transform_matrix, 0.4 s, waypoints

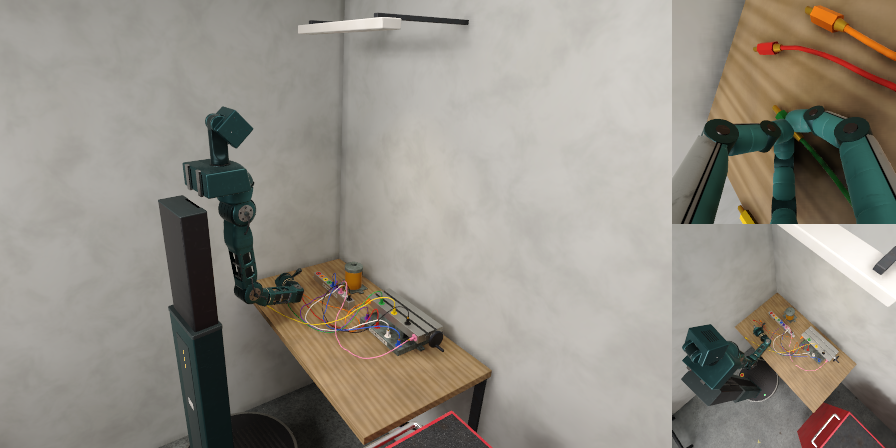R 392 242 867, 18 74 -64, -15 -62 -77, 0, tips 0 1 144, 9 5 150, -10 6 150. Base. Camera -559 -1319 1940, 59 71 -37, 77 -64 2
matrix: 0.971 -0.151 0.184 0.392 -0.238 -0.625 0.744 0.242 0.003 -0.766 -0.642 0.867; gripper: 0.000; thumb: 0.000 0.001 0.144; index: 0.009 0.005 0.150; middle: -0.010 0.006 0.150
base: 0.000 0.000 0.000

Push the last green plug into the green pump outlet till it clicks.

matrix: 0.972 -0.151 0.183 0.392 -0.237 -0.626 0.743 0.242 0.003 -0.765 -0.644 0.873; gripper: 0.041; thumb: 0.000 0.020 0.127; index: -0.030 -0.017 0.109; middle: 0.029 -0.016 0.110
